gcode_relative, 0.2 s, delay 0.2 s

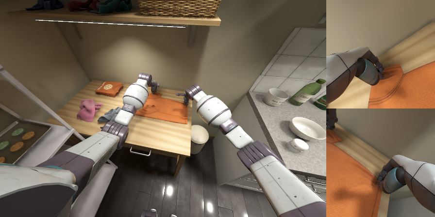R 836 -38 840, 0 0 -100, 100 1 0, 0, tips 23 55 149, 30 70 153, 7 68 152. L 921 269 840, 2 1 -100, -100 0 -2, 0, tips 23 -54 150, 30 -71 154, 6 -67 152. Base. Head 12 48. Camera 151 16 1507, 66 14 -74, 21 -98 0

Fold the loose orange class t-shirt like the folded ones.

T1 G91 G1 X-1.6 Y-0.2 Z4.5
T1 M100 (thumb) 0.8 1.3 -0.5
T1 M100 (index) -0.1 -1.1 -0.6
T1 M100 (middle) -0.2 -1.0 -0.3
T2 G91 G1 X-1.8 Y0.1 Z7.6
T2 M100 (middle) -0.2 1.2 -0.5
